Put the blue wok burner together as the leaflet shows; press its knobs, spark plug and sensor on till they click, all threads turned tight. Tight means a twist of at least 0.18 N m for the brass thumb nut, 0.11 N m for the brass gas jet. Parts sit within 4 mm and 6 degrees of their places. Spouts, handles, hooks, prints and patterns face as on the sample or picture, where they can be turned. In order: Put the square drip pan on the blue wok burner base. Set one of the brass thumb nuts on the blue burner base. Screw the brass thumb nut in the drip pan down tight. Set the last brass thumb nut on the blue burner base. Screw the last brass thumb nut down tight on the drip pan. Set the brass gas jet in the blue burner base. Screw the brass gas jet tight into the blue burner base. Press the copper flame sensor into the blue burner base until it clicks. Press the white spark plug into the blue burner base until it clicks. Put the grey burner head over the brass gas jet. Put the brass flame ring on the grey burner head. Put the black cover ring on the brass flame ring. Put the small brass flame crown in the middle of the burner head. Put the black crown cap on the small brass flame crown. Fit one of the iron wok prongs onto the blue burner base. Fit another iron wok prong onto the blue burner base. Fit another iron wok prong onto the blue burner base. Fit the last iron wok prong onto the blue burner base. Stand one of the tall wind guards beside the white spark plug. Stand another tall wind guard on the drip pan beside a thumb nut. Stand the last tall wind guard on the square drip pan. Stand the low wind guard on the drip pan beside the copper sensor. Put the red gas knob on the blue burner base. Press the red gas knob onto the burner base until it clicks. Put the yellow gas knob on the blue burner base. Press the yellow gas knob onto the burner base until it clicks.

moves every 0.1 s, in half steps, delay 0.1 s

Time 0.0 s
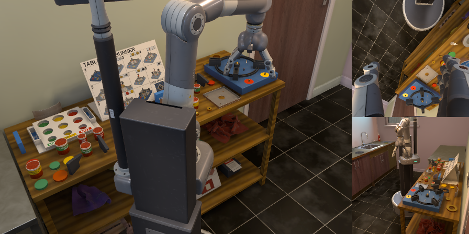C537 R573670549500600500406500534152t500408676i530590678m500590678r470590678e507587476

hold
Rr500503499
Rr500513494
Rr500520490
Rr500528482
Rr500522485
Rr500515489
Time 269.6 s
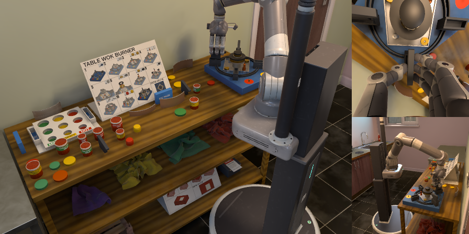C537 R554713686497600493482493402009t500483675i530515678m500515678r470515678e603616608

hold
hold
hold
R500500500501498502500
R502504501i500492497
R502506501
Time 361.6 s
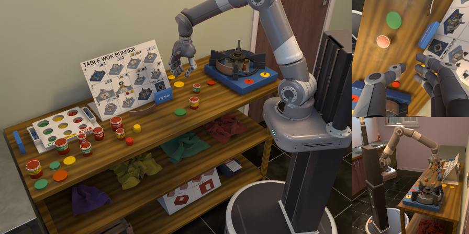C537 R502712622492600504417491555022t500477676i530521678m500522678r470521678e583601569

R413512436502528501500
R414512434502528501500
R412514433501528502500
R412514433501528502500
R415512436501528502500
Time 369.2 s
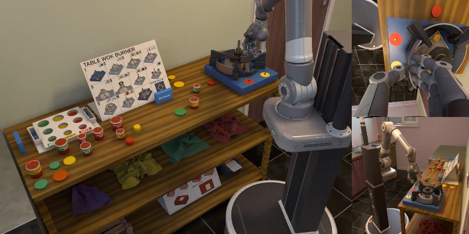C537 R599708657492599510444488582000t500486675i530512678m500508677r470512678e612591563

R501566498
R500558500
R500544500
R501524498
hold
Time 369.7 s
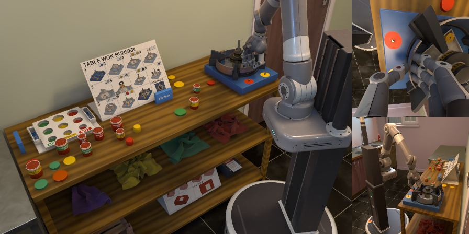C537 R599723657493599510444488582000t500486675i530512678m500508677r470512678e609594571

hold
hold
R498500499500498500500
R498504501
R498508501
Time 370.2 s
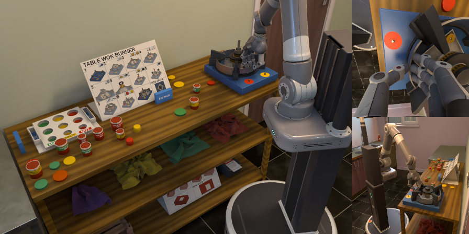C537 R599724657492599510443487581000t500486675i530512678m500508677r470512678e609595571

R498510501502500501500
R498508499
R499508498
R500510500
R500512500
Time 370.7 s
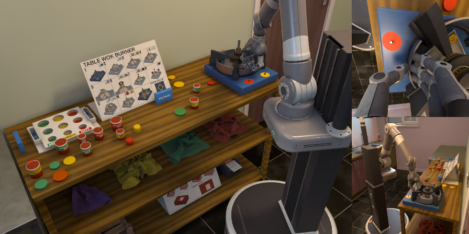C537 R599726657492599511443487581000t500486675i530512678m500508677r470512678e608595573

R500510500
R500510500
R500508500
R500506500
hold
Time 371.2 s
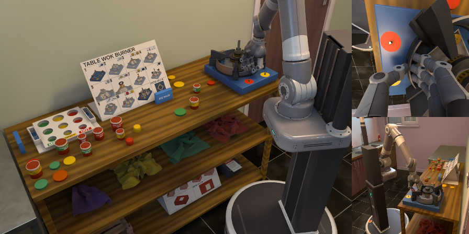C537 R599729657492599511443487581000t500486675i530512678m500508677r470512678e608596575

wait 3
Rt500512495i500492497m500496498r500493497
R500498500t500499500i500499500m500499500r500499500
Rt500498500i500501500m500502500r500501500
R500496500t500498500i500503500m500503500r500503500
R500486500t500497500i500504500m500504500r500504500
R500476500i500504500m500504500r500504500
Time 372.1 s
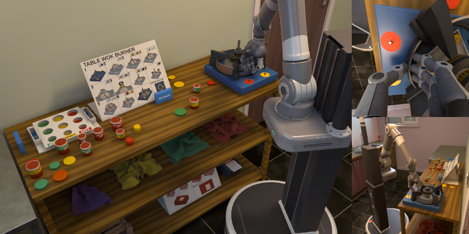C537 R599729657492599511443487581004t500483676i530514679m500510677r470515678e608596574

R501472498r500502500
R501474498m500504501
R500484500m500504501
hold
Ri500500499
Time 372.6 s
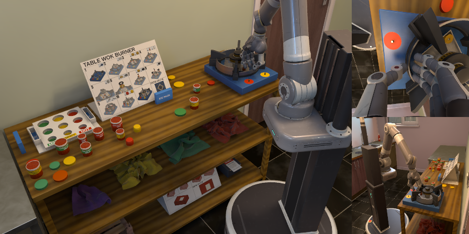C537 R599723657492599511443487581011t500481676i530517679m500515678r470517678e609594571

Rm500502500
R500496500t500496500i500503500m500504500r500503500
R500478500t500488500i500512500m500512500r500512500
R500458500t500482500i500517500m500518500r500517500
R500434500m500515500r500515500
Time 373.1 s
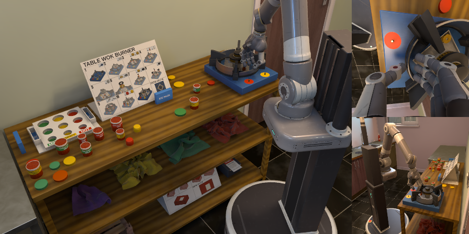C537 R599721657492599511443487581019t500478676i530520678m500520678r470520678e609594570

R497422497i500509500
R482424484498494499500
R461434469498484499500
R441462453499478498500
R428488442499474496500
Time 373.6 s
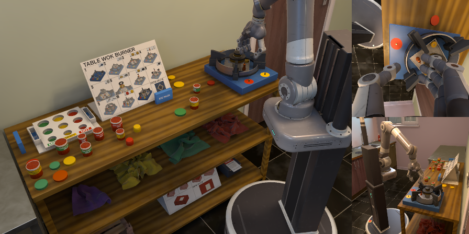C537 R593701652492599510437487577049t500463676i530535678m500535678r470535678e612590558

R419506436499470496500
R417514435499470498500
R420516434499470498500
R420516434499470498500
R420514434499470498500
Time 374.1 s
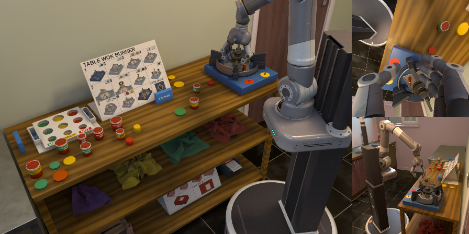C537 R571703635493599508418490556049t500463676i530535678m500535678r470535678e612588550

R419514436498470499500
R419516436498468499500
R420516434498468499500
R420514434498470499500
R420514434498470499500
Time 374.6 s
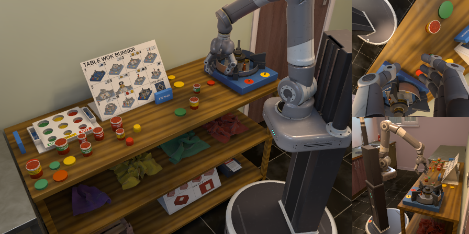C537 R548707617493600505405492530049t500463676i530535678m500535678r470535678e608589548

R419516436498470499500
R419516436498470499500
R420516434498470499500
R420514434498470499500e468510517
R420514434498470499500
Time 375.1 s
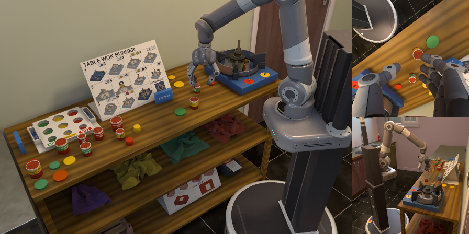C537 R525712599494600501400494501049t500463676i530535678m500535678r470535678e600590551

R419514437499470502500
R417516435499470502500
R420516434498470501500
R420514434498470501500
R419514436499470502500
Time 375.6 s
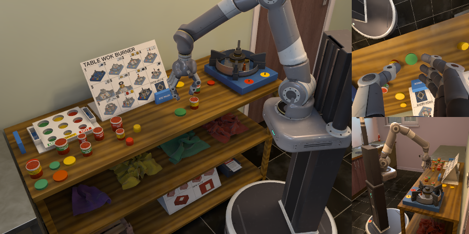C537 R503716581495600498404494473049t500463676i530535678m500535678r470535678e588595555

R420516434499470502500
R420516434498470501500
R419514436498470501500
R419514436499470502500
R420516434499470502500
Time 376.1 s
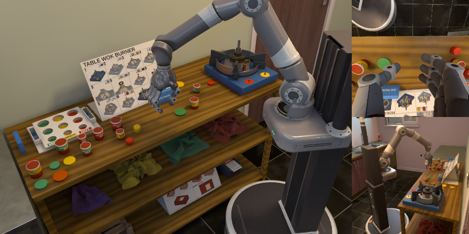C537 R480720563495600496416494446049t500463676i530535678m500535678r470535678e571603557

R420516434499470504500
R419516436497470503500
R419514436497470503500
R423518437499470504500
R426520440499472504500
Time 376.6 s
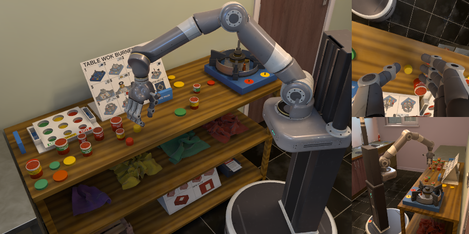C537 R457724546496600493435492424049t500463676i530535678m500535678r470535678e553616556

R435528447499476502500
R444538456499480502500
R465544472499486504500
R485540487
R496522499
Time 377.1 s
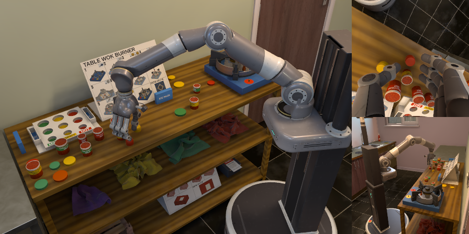C537 R443734534496600492450491414049t500463676i530535678m500535678r470535678e539632551

R500506500
hold
hold
R501518502
R501536502500498500500
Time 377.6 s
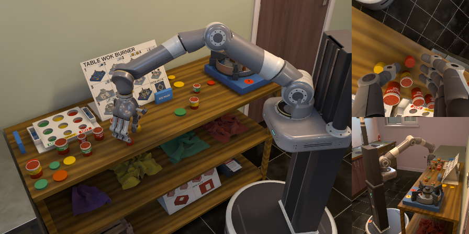C537 R443736534495600492450490414049t500463676i530535678m500535678r470535678e538633551

R501540502
R499532502
R500518500
hold
hold
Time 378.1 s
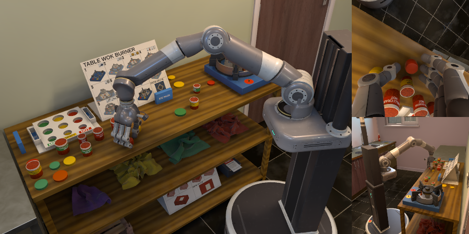C537 R443744534496600491451490413049t500463676i530535678m500535678r470535678e536637551

hold
Rt500509500i500492500m500491500r500491500
Rt500502500i500499500m500499500r500499500
Rt500505499i500497500m500497500r500497500
Rt500506500i500495500m500495500r500494500
Rt500505500i500495500m500495500r500494500
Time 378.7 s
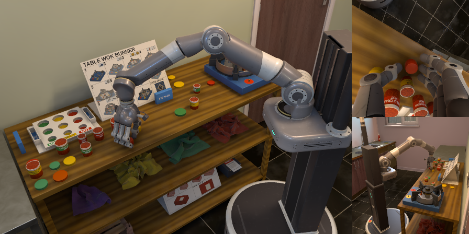C537 R443744534495600491451490413041t500467676i530532678m500532678r470532678e536637551

Rt500505500i500495500m500495500r500494500
Rt500505500i500495500m500495500r500496500
Rt500502499i500499499m500498499r500499499
Rt500505498i500499499m500497499r500498499
Rt500507498i500499499m500496498r500498499
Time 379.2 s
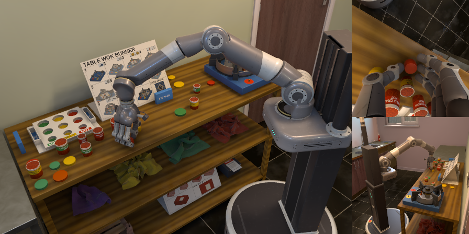C537 R443744534495600491451490413032t500472676i530525678m500527679r470524678e536637551

Rt500506498
Rt500506498i500498499m500493498r500497499
Ri500498500
Rt500505499
Rm500492498r500499500
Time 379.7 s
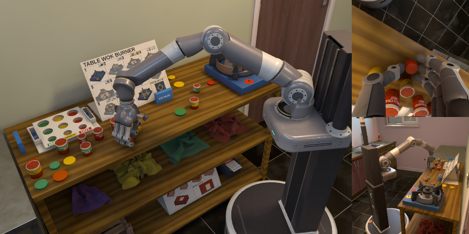C537 R443744534495600491451490413031t500474675i530523677m500528678r470521677e536637551

R511498505i500499500
R531496516
R556492528500502500500e537454530
R578488539
R593486545500502500500
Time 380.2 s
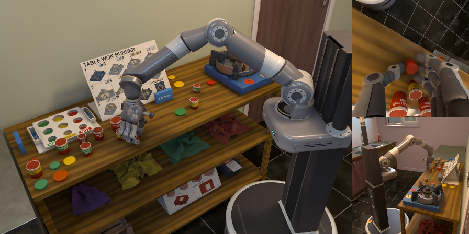C537 R452743538495600492450490414031t500474675i530522677m500528678r470521677e541631555

R597486546
R599488547
R599488547501502498500
R597488546
R597488546499502498500
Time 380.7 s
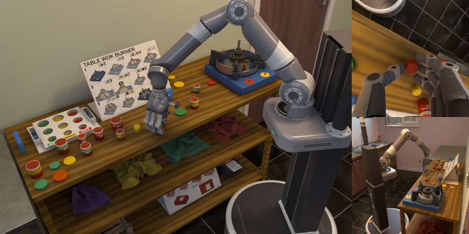C537 R479740551494600492449490414031t500474675i530522677m500528678r470521677e559613562

R596488548
R596488548
R596488548501502498500
R596488548
R595486552
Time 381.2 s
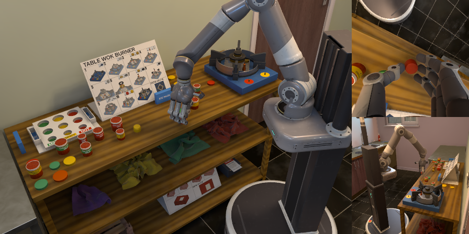C537 R506737564494600492448490415031t500474675i530522677m500528678r470521677e579601564

R594486554
R591488557501502498500
R589488559
R588486562499502498500
R587486564
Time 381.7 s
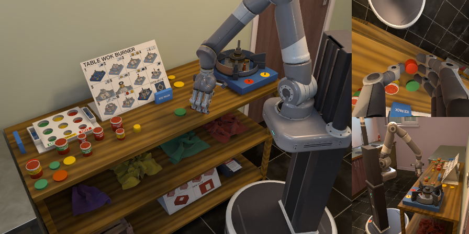C537 R531733579494600492447490416031t500474675i530522677m500528678r470521677e597593559

R584486568501502498500
R581486571
R578486572501502498500
R575486575
R575486577501502498500
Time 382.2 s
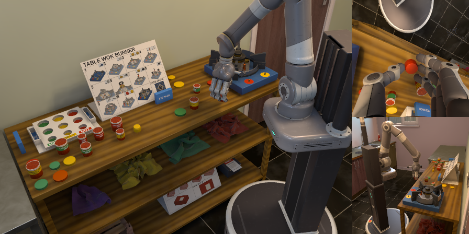C537 R554729597494599492445490417031t500474675i530522677m500528678r470521677e608590555

R574486579
R574486581501502498500
R572486580
R572486580501502498500
R570486578501504498500i500499500m500491498r500499500e522506532
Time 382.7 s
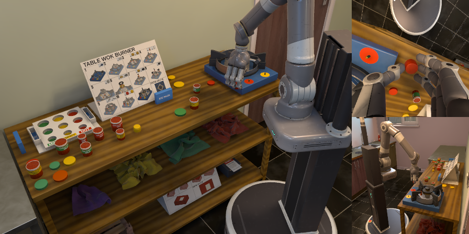C537 R573726617494599491444490418031t500474675i530522677m500528678r470521677e612590559

R569488575
R566492572502502501500
R553500560
R536512540
R521516521
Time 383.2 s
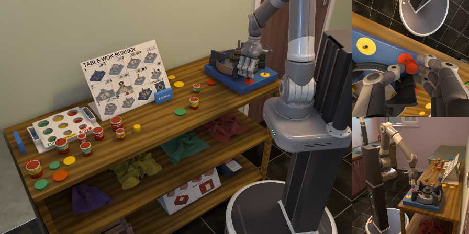C537 R592723637494599492443490419030t500474675i530521677m500528678r470520677e617593568

hold
hold
hold
hold
R498502501498500499500
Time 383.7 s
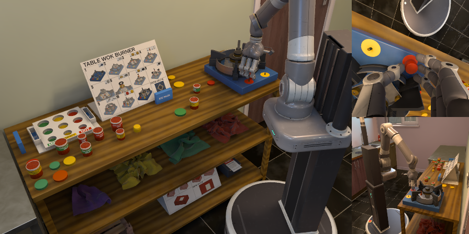C537 R594725639494600492443490419030t500474675i530521677m500528678r470520677e618594570

R495504503494502500500
R495508503
R499510502498500501500
R500510500
R500510500
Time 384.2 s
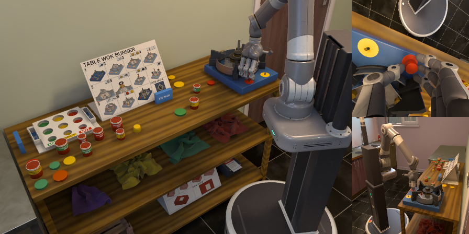C537 R593727639494599489442487419030t500474675i530521677m500528678r470520677e618595574

R500510500
R500510500
R500510500
R500510500
R500508500
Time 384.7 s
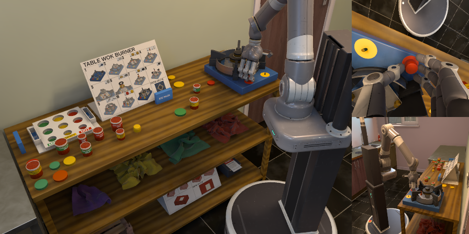C537 R593730640494599489442487420031t500474675i530521677m500528678r470520677e618596576

hold
hold
hold
R500498500t500503499m500495499
Rt500501500m500499500
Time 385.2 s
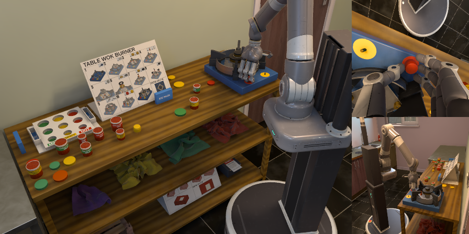C537 R593731639494599489442487419031t500474675i530521677m500528678r470520677e618596576

Rt500498500i500502500m500501500r500502500
Rt500497500i500503500m500503500r500503500
Rt500496500i500505500m500504500r500505500
R500498500t500493500i500508500m500506499r500509500
R500486500i500508501m500502499r500509501
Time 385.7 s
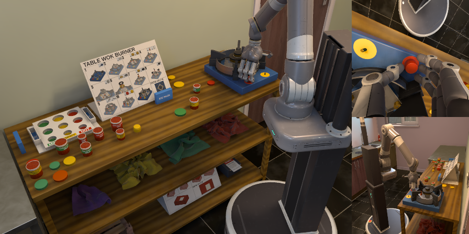C537 R593730639494599489442487419037t500471676i530525677m500532679r470523677e618596576

R500474500r500507501
R501470498r500504501
R501474498m500499500
R500484500i500501500
Rr500501500
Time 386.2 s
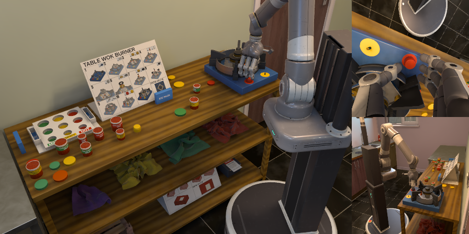C537 R593724639494599489442487420044t500466676i530532678m500533678r470532678e618594572

hold
hold
hold
R498500499503500497500t500504500i500496500m500496500r500496500
R498500499506500495500i500495500
R499500498507500496500t500504500m500496500r500495500
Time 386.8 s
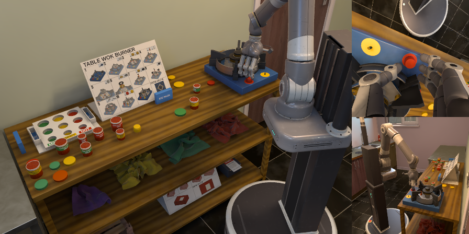C537 R593724639495599490442489419041t500467676i530531678m500531678r470531678e618594571

R499500496507500496500t500504500i500495500m500496500r500496500
R499500496507500496500t500504500i500495500m500496500r500496500
R497500497507500496500t500504500i500495500m500496500r500496500
R499500498507500496500t500504500i500495500m500496500r500496500
R501500498506500495500t500504500i500495500m500496500r500496500
